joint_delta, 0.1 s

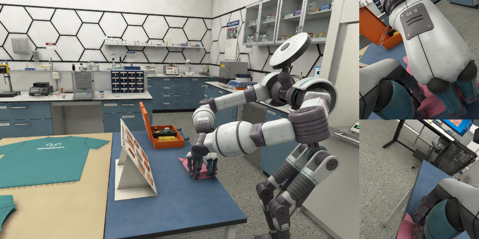R joints 98 18 -87 97 80 -53 -17, 610 216 821, 1 1 -100, -3 100 1, 2, tips 21 46 153, 34 70 155, 9 66 155. L joints 120 57 -114 98 120 -40 -52, 696 231 821, -3 -1 -100, -27 96 0, 8, tips 22 -40 154, 33 -71 154, 9 -65 154. Torso joints 421. Base. Camera 903 1322 1445, -10 -95 -28, -99 10 3

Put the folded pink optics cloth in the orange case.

R499501499499501499498498t500505500i500493500m500499499 L497498501498501502499492t500494500i500503500m500504500 B500500500
